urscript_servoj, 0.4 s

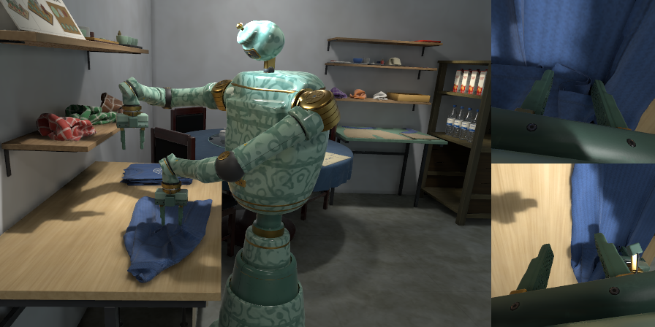R joints 67 72 -56 118 130 -124 12, 391 -359 1074, 1 1 -100, -96 28 0, 55. L joints 59 -17 -95 63 86 -97 -11, 335 -154 828, 0 0 -100, -82 58 0, 50. Torso joints 391. Base. Camera 918 980 1397, -61 -75 -26, -79 62 5
servoj([1.1738, 1.2622, -0.9748, 2.0562, 2.2687, -2.1680, 0.2126]) # right
rq_move(129) # right
servoj([1.0308, -0.2925, -1.6572, 1.1065, 1.5037, -1.6884, -0.2002]) # left
rq_move(140) # left
set_torso([0.391])
set_base([0.000, 0.000, 0.0000])

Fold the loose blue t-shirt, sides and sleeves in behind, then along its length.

servoj([1.0255, -0.2941, -1.6645, 1.1036, 1.4883, -1.6795, -0.2040]) # left
set_base([0.000, 0.000, -0.0002])
